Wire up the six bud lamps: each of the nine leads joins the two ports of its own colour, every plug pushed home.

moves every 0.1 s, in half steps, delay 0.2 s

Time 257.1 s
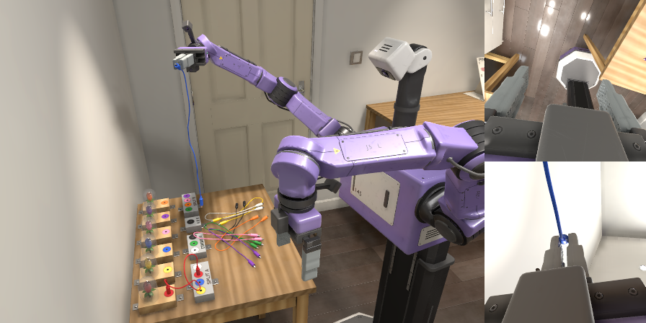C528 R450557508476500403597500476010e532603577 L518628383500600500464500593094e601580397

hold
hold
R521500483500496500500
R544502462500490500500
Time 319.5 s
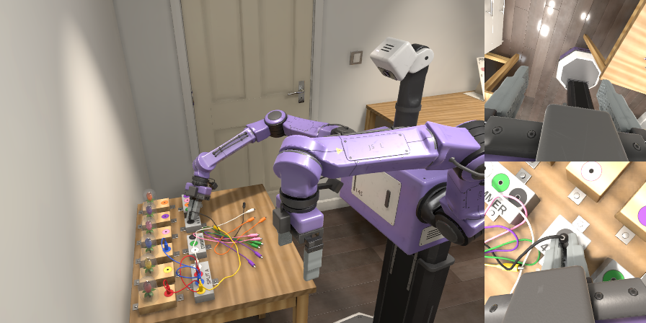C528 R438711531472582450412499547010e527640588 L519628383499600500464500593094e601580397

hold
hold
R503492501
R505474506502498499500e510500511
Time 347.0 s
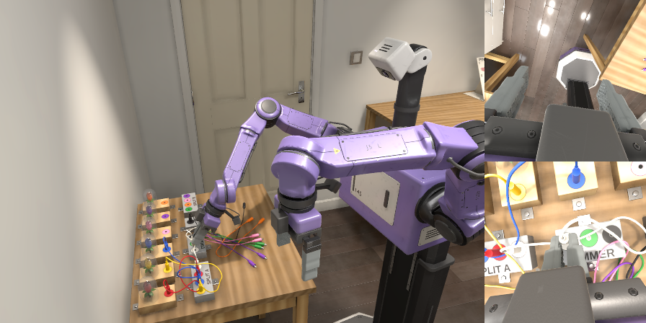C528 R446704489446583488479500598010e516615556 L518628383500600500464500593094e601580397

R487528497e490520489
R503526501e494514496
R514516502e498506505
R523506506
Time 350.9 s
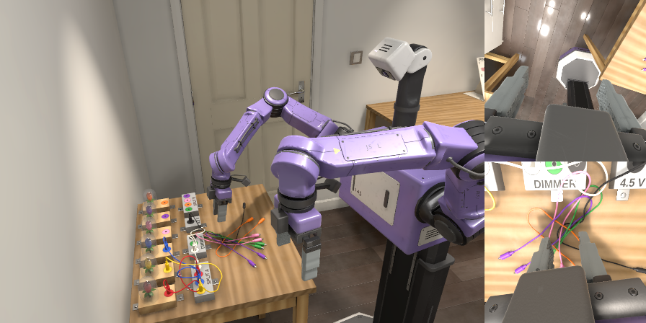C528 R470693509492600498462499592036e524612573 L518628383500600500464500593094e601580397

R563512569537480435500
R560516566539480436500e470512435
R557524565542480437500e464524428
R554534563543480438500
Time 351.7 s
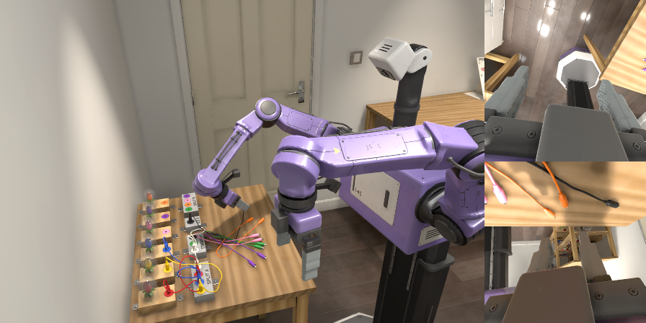C528 R491699531556571542440500580036e515616554 L518628383500600500464500593094e601580397

R509542509
hold
hold
hold
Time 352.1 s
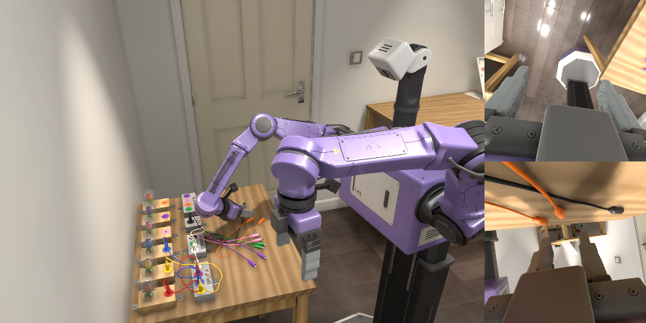C528 R494710535565554553436500577036e511626545 L518628383500600500464500593094e601580397

R500500500
R500502500500498500488
R501510502501496502500e499508507
R505518502499494503500
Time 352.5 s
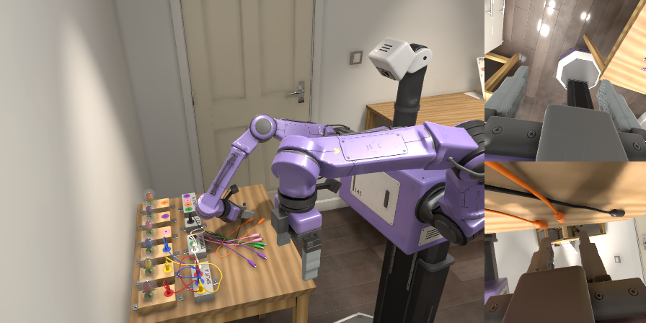C528 R495710536565555553436500577036e510626545 L518628383500600500464500593094e601580397

R508528503
R506532504499496503500
R504532503
R503528501
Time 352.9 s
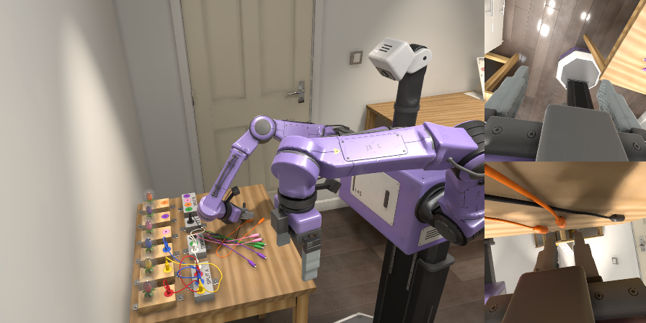C528 R495713536563555555434500575024e510628546 L518628383500600500464500593094e601580397

hold
hold
R500502500
R500502500500498500476
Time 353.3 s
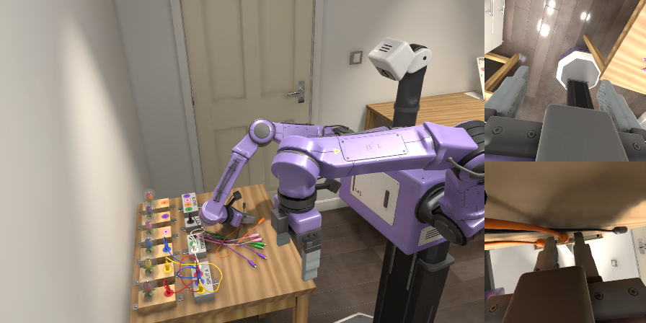C528 R496718536562556556434499575024e510631545 L518628383500600500464500593094e601580397

hold
hold
hold
hold
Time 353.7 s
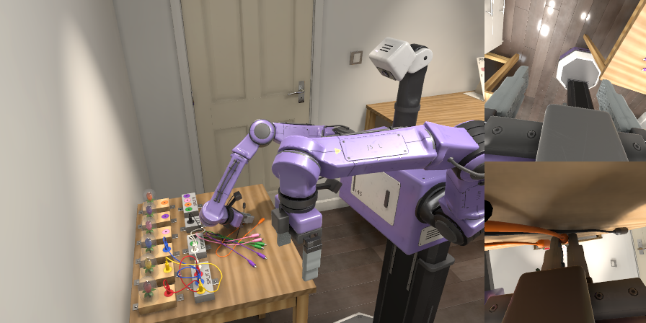C528 R496718536561556556433499574010e510631545 L519628383500600500464500593094e601580397

hold
R496480504493500508500
R490456507486502516500
R477436512474502529500e530434592
R467430519465502538500e543438617
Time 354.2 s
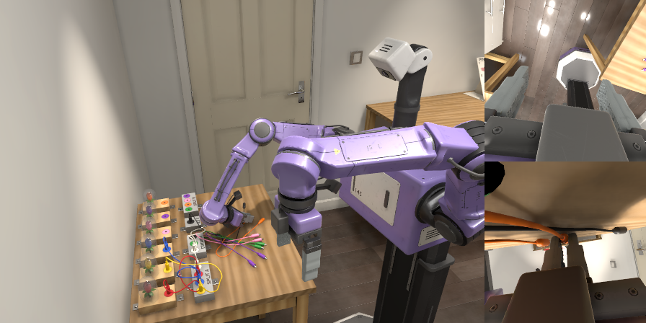C528 R495715536559560554433499574010e511627549 L518628383500600500464500593094e601580397

R453434526458502546500e557454637
R444442530453502550500e569474642
R435452535453504553500e575504641
R430458535452504555500
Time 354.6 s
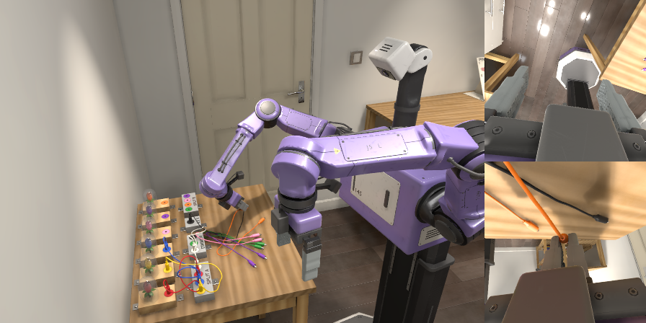C528 R488704541541583537434500575010e520618571 L519628383500600500464500593094e601580397

R425464537453504555500
R418470537453502555500
R409476537455502554500
R400480537457504553500
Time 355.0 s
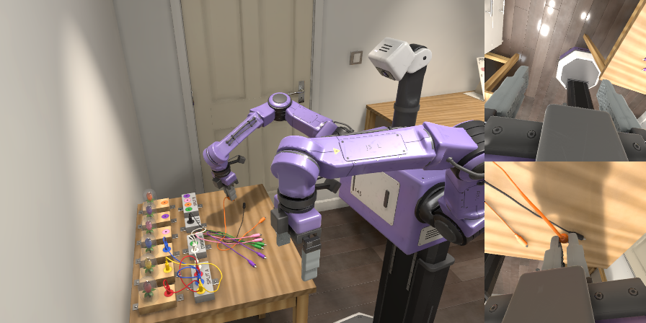C528 R477698546516598513436500577010e530622588 L518628383500600500464500593094e601580397

R391486537461504548500
R385492537463504547500
R379502536466504544500
R378512534468504543500
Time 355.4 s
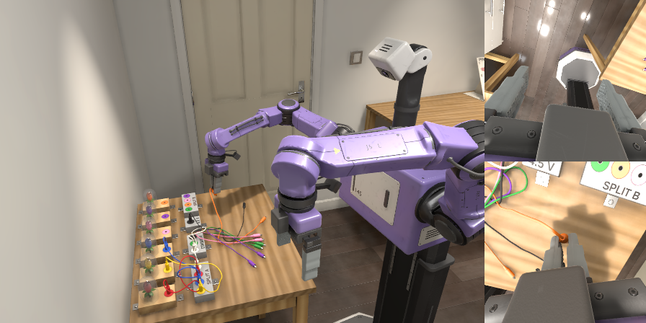C528 R457694553482597485437501578010e541634600 L518628383500600500464500593094e601580397

R387528529471504537500
R402544524476504532500
R430556517485504523500
R457558508492502515500
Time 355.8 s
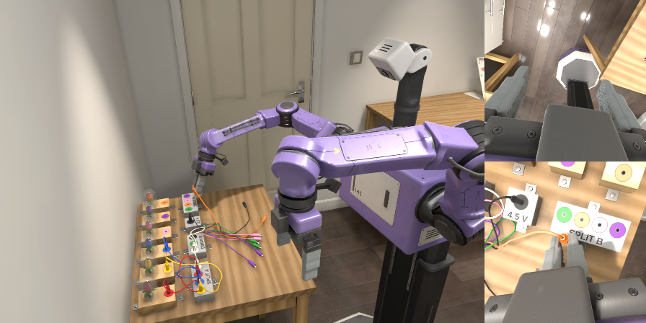C528 R438698559461587469439501579010e539635598 L518628383500600500464500593094e601580397

R479540504496502506500
R493522499
hold
hold
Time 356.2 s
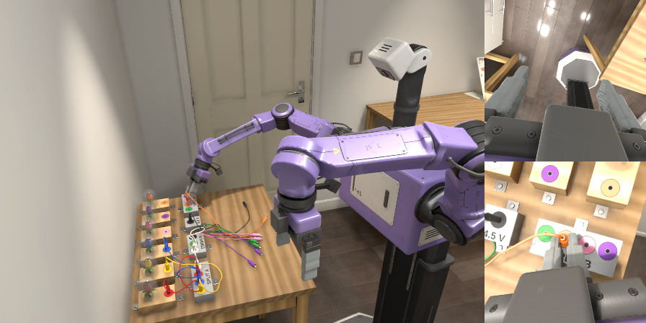C528 R432706560455583466440500580010e535636596 L518628383500600500464500593094e601580397

hold
R500500500
hold
R500502500
R501506497498500501500
R501512497
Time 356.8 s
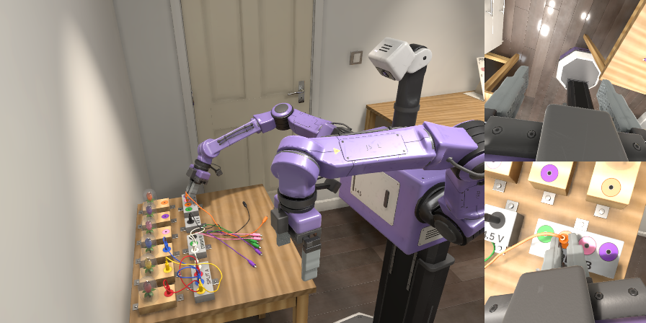C528 R432706560455583466440500580010e535635596 L518628383500600500464500593094e601580397

R501516497
R502520499
R500524500
R501526502
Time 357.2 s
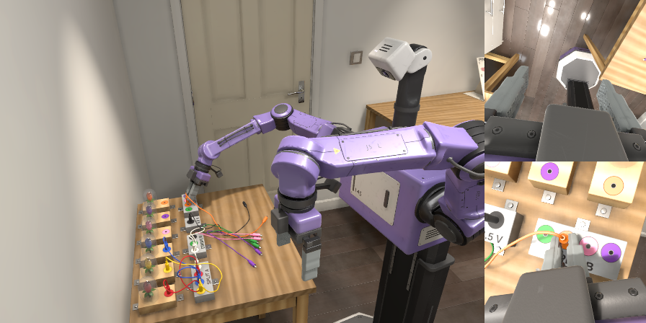C528 R432709559455583466440500580010e535636596 L518628383500600500464500593094e601580397

R501530502
R501532502
hold
hold
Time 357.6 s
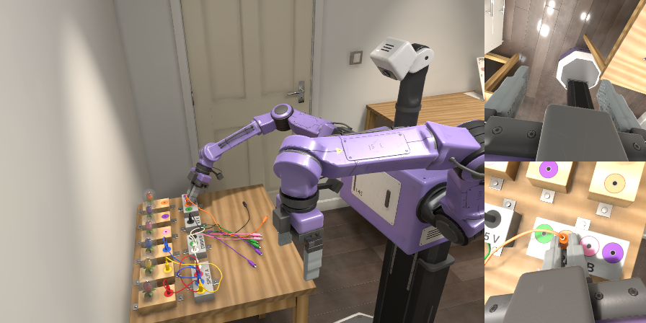C528 R432710559453581465440500580010e534636595 L519628383499600500464500593094e601580397

hold
R501510502501500497500
R500500504502500499511
R500498504
R499496503500500500500
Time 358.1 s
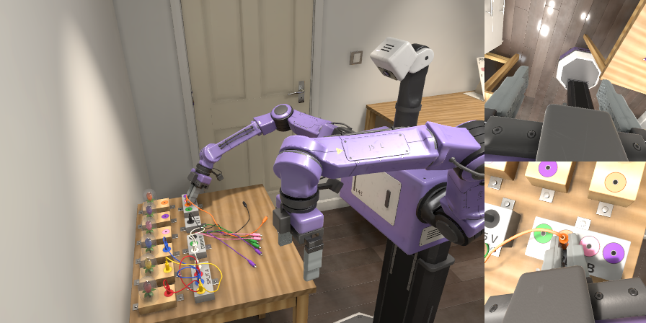C528 R432711560453581465440500580010e535637596 L519628383500600500464500593094e601580397

hold
R504492500
R512474501501502497500
R524450499504506494500
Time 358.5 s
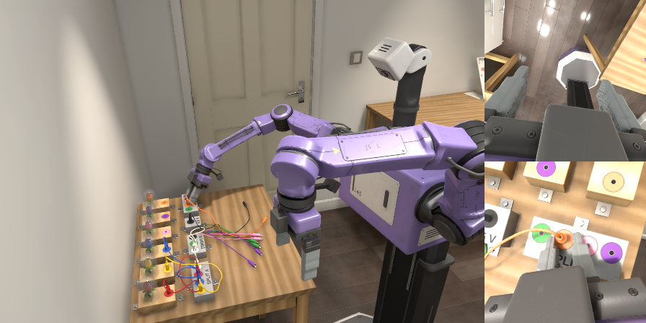C528 R432711560453581465440500580021e535637596 L518628383500600500464500593094e601580397

R544430480509518487500e533498526
R564424459513530478500
R574432434518542469500
R577448417520550463515
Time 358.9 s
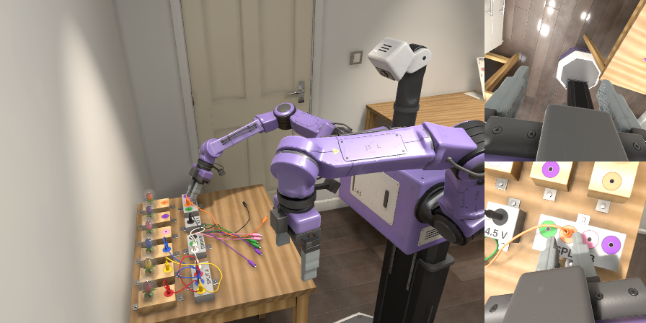C528 R437702559456584470445501583021e540636600 L518628383500600500464500593094e601580397

R578468405519554457500
R577482399517554454500
R578490396513554451500e435418410
R578494392510554448500e436428398
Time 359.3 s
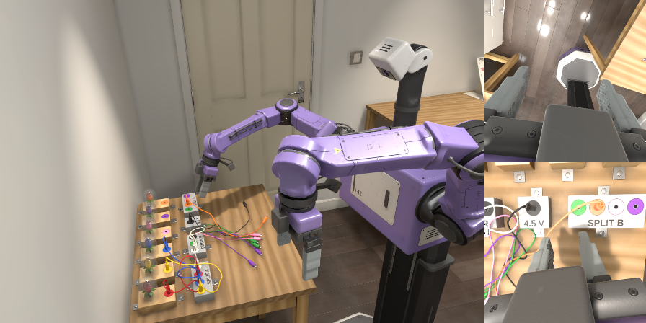C528 R450694544470595490471501596036e535626594 L518628383500600500464500593094e601580397

R579498389504554445500
R577500390499554445500
R575502391494554443500
R573504392489554443500e462494423
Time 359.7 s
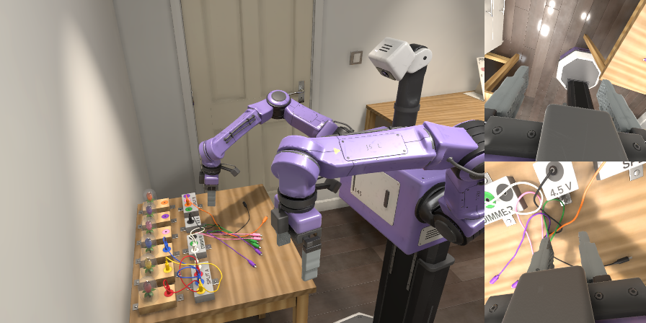C528 R461693528494600500499500600036e527617581 L518628383500600500464500593094e601580397

R572508393485552443500e465514439
R572512393479552444500
R570514394475550445500
R566516395471550445500
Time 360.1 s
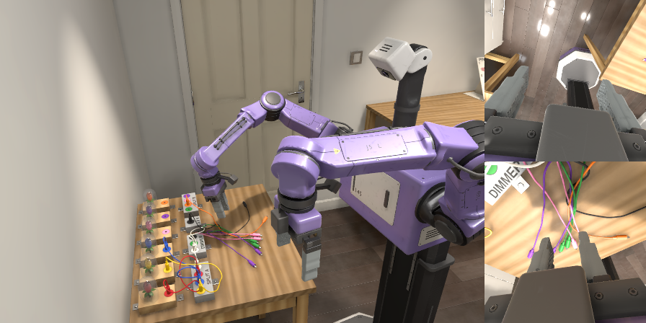C528 R475694508529595490534500594036e519615565 L518628383500600500464500593094e601580397

R565524398465550448500
R563532402462550452500e486562516
R555544412462548456500
R547554428466542463500
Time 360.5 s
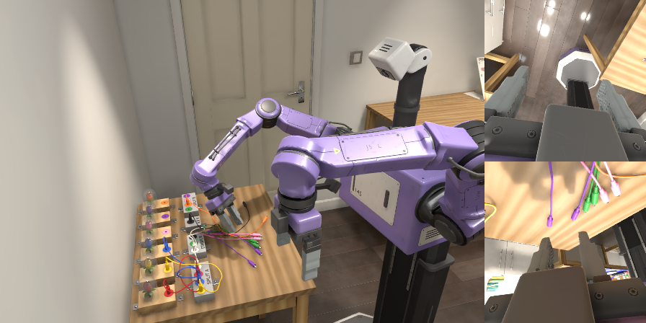C528 R487697490550578463560500580036e516622564 L518628383500600500464500593094e601580397

R530562449471534474500
R520560468478524482500
R510544484
hold
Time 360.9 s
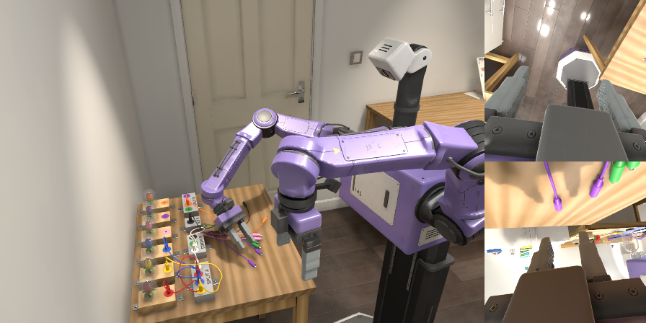C528 R494706478552559438577500564036e514633566 L518628383500600500464500593094e601580397

hold
hold
hold
R503508496500500500488
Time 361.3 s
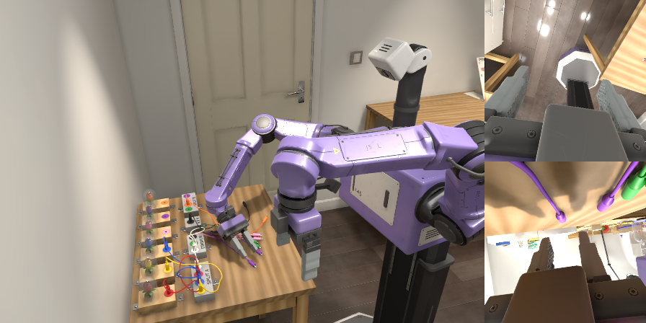C528 R495710477551555433579500561036e514635567 L518628383500600500464500593094e601580397

R504518491
R508528489
R508534489502502499500
R505532493
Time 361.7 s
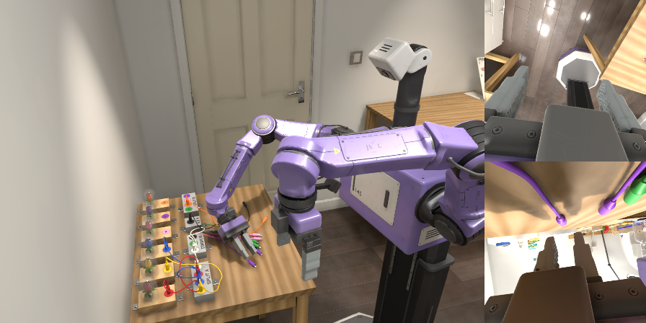C528 R495713476551555433579500561024e513636565 L518628383500600500464500593094e601580397

R503528496
R502516499
hold
R500502500
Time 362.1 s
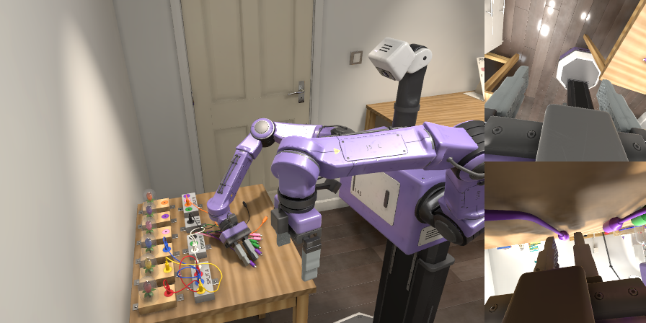C528 R496718475551555433580499560024e513639564 L518628383500600500464500593094e601580397

hold
R500500500501500502476
hold
hold
hold
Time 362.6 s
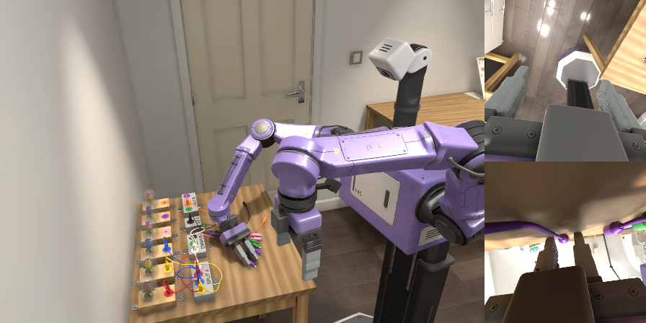C528 R496718475550555433580499560010e513639564 L518628383500600500464500593094e601580397

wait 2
R495478507507496505500
R487454520518492513500
R475436544530488525500e514422511
R464434567538484532500
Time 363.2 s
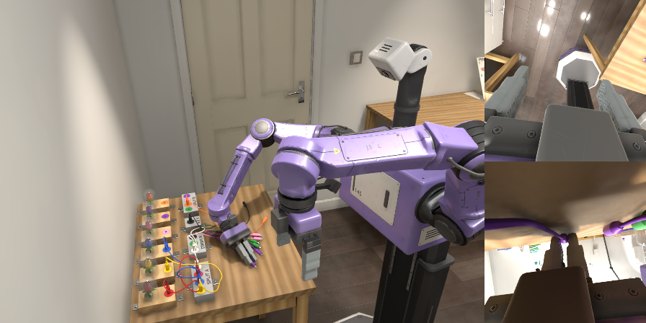C528 R496718475550556434580500560010e513638564 L518628383500600500464500593094e601580397

R451440589542480539500
R443448605546476542500
R438456614545474545500e531424509
R435462617545474545500e531438513
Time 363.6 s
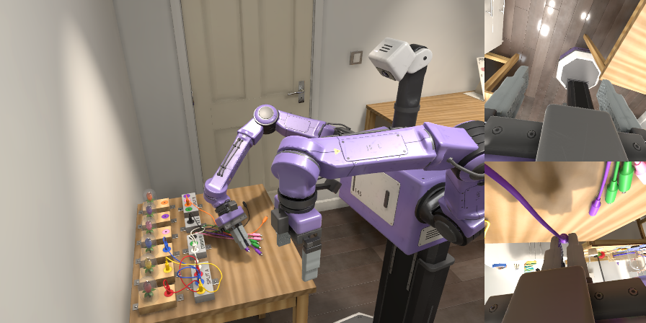C528 R489706487542579454573501568010e517620566 L519628383500600500464500593094e601580397

R434470618540476545500
R433474621538476546500
R430478620534476546500
R427480622534476546500e534474532
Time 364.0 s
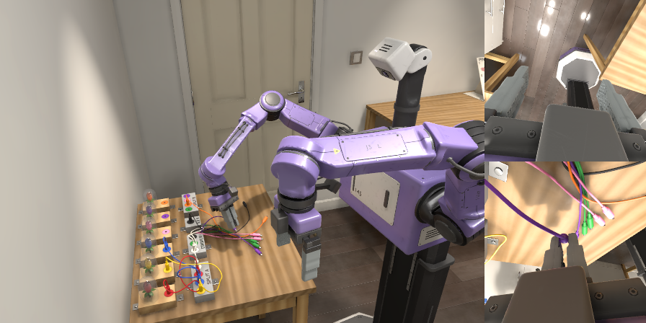C528 R480700504526594478564501577010e521612568 L518628383500600500464500593094e601580397

R424484621529476544500e530488538
R419486621526476543500e529498544
R415490621523476542500e527506545
R412492620522478540500e523516547
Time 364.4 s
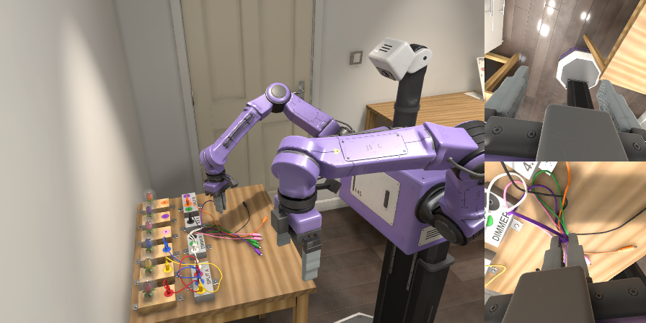C528 R467696525501600499552501585010e527607574 L518628383500600500464500593094e601580397

R410498619520478539500e521526547
R408500620517478538500e519532547
R405508619514478538500e516542546
R406516616513480536500e512548541
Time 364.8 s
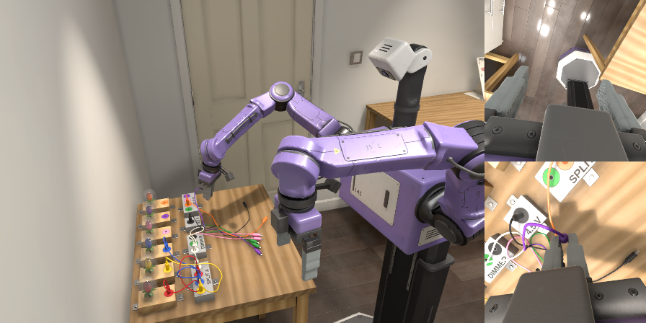C528 R451695548474596510538500592010e532611584 L518628383500600500464500593094e601580397

R413530608512480534500
R423542597511484530500
R442552571506488521500
R462556546503492514500
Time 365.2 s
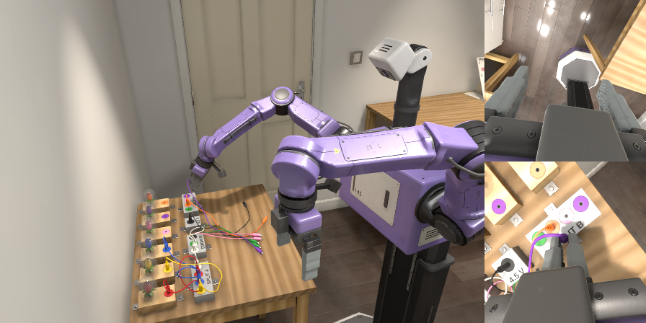C528 R437697565456589513528500596010e533617589 L518628383500600500464500593094e601580397

R479540521
R491522509502498504500
hold
hold
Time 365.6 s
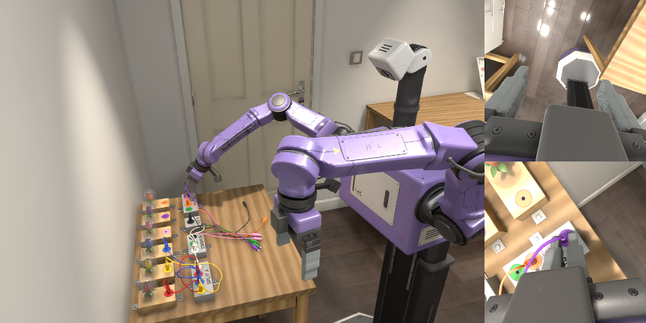C528 R429706575447584512522500597010e531623589 L518628383500600500464500593094e601580397

hold
R502506499
R502510499
R502514499
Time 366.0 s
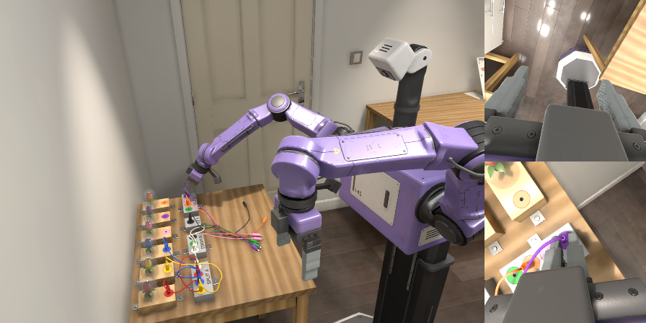C528 R429706575446584513522500597010e531623589 L518628383500600500464500593094e601580397

R502516499
R500522500
R501526502
R501530502e492514497
